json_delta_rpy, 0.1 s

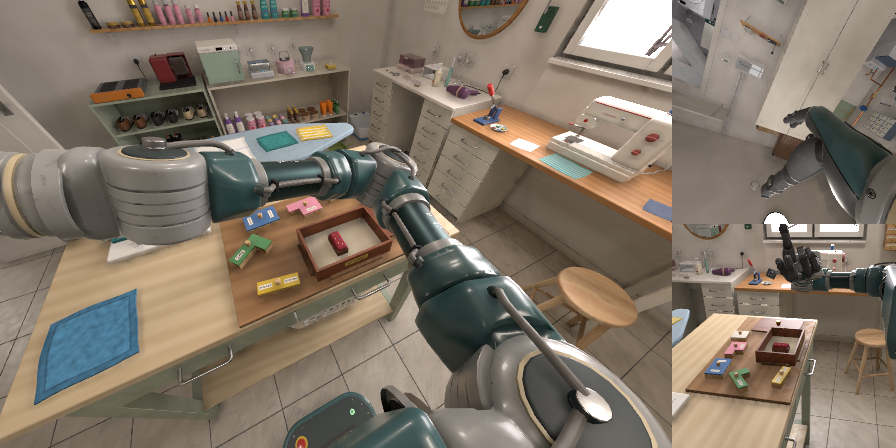R 349 233 535, 15 57 80, -20 81 -54, 96, tips 15 -12 123, 23 106 124, 6 106 125, -10 40 66, -21 39 60. Base. Head -26 48. Camera 124 -36 569, 60 -29 -75, -43 -90 0

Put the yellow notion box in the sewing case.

{"arm": {"position": {"x": 20.3, "y": -6.4, "z": -13.4}, "rotation": {"roll": -2.2, "pitch": 9.0, "yaw": -1.8}}}
